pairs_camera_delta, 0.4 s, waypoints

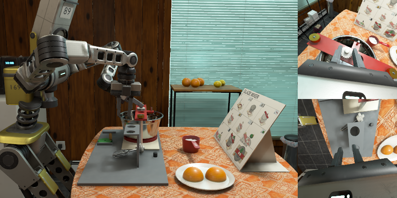R -96 54 1073, -8 97 22, 98 4 17, 30. L -44 27 1368, 78 53 33, 28 19 -94, 32. Base. Camera 1227, 1 -98 -19

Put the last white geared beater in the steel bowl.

R: position x=+54 y=-3 z=+37 rotation rx=+10.1 ry=-40.0 rz=-3.5 | L: position x=-30 y=-21 z=+7 rotation rx=+0.0 ry=+0.0 rz=+0.2 | base forward=+0 left=+0 turn_left=+0.0
